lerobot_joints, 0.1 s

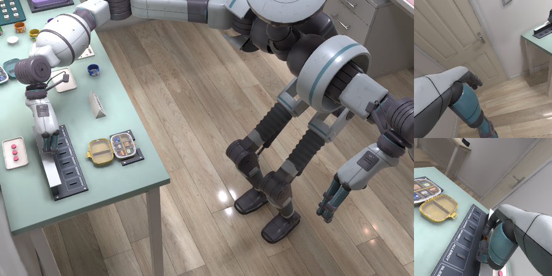R joints 122 52 -88 81 115 -56 -56, 869 -265 852, 16 3 -99, 28 96 7, 4, tips 24 41 133, 26 76 135, 9 54 92. L joints -10 71 92 132 94 -98 24, 420 511 1088, 0 0 -100, -100 0 0, 119, tips 21 14 152, 30 -130 154, 6 -130 154. Torso joints 286. Base. Camera 1146 822 2066, -44 -50 -74, -79 62 4
{"right_j1.pos": 122.2, "right_j2.pos": 52.4, "right_j3.pos": -87.6, "right_j4.pos": 81.3, "right_j5.pos": 115.0, "right_j6.pos": -56.1, "right_j7.pos": -55.8, "right_grip.pos": 3, "right_thumb_x.pos": 24.4, "right_thumb_y.pos": 40.8, "right_thumb_z.pos": 132.7, "right_index_x.pos": 26.5, "right_index_y.pos": 76.0, "right_index_z.pos": 135.1, "right_middle_x.pos": 8.5, "right_middle_y.pos": 54.0, "right_middle_z.pos": 92.2, "left_j1.pos": -10.4, "left_j2.pos": 71.3, "left_j3.pos": 92.1, "left_j4.pos": 132.3, "left_j5.pos": 94.1, "left_j6.pos": -97.7, "left_j7.pos": 23.8, "left_grip.pos": 100, "left_thumb_x.pos": 21.4, "left_thumb_y.pos": 13.6, "left_thumb_z.pos": 151.9, "left_index_x.pos": 29.9, "left_index_y.pos": -129.6, "left_index_z.pos": 153.6, "left_middle_x.pos": 5.8, "left_middle_y.pos": -130.1, "left_middle_z.pos": 154.5, "t1.pos": 285.8, "forward.pos": 0.0, "left.pos": 0.0, "turn_left.pos": 0.0}

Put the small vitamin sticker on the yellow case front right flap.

{"right_j1.pos": 122.2, "right_j2.pos": 52.4, "right_j3.pos": -87.5, "right_j4.pos": 81.1, "right_j5.pos": 115.1, "right_j6.pos": -56.3, "right_j7.pos": -55.8, "right_grip.pos": 3, "right_thumb_x.pos": 24.6, "right_thumb_y.pos": 40.4, "right_thumb_z.pos": 132.4, "right_index_x.pos": 26.5, "right_index_y.pos": 74.5, "right_index_z.pos": 134.4, "right_middle_x.pos": 8.5, "right_middle_y.pos": 54.0, "right_middle_z.pos": 88.6, "left_j1.pos": -10.4, "left_j2.pos": 71.3, "left_j3.pos": 92.1, "left_j4.pos": 132.3, "left_j5.pos": 94.1, "left_j6.pos": -97.7, "left_j7.pos": 23.9, "left_grip.pos": 100, "left_thumb_x.pos": 21.4, "left_thumb_y.pos": 13.6, "left_thumb_z.pos": 151.9, "left_index_x.pos": 29.9, "left_index_y.pos": -129.6, "left_index_z.pos": 153.6, "left_middle_x.pos": 5.8, "left_middle_y.pos": -130.1, "left_middle_z.pos": 154.5, "t1.pos": 285.8, "forward.pos": 0.0, "left.pos": -0.1, "turn_left.pos": 0.0}
